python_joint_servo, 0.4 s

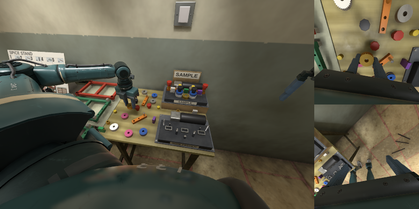R joints 105 31 -87 71 -81 104 -139, 547 -194 263, 0 0 -100, 0 -100 0, 110. L joints 88 87 -97 115 86 -82 39, 355 418 64, 0 0 -100, 19 -98 0, 37. Torso joints 347. Base. Camera 96 48 479, 59 42 -69, 58 -81 0
right.servo_j([1.834, 0.542, -1.524, 1.241, -1.413, 1.816, -2.418])
right.gripper.move(0.110)
left.servo_j([1.533, 1.526, -1.698, 2.004, 1.497, -1.425, 0.673])
left.gripper.move(0.037)
torso.move(0.347)
base.move(0.000, 0.000, 0.000)

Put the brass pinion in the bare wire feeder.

left.servo_j([1.566, 1.348, -1.608, 2.154, 1.549, -1.540, 0.996])
left.gripper.move(0.034)
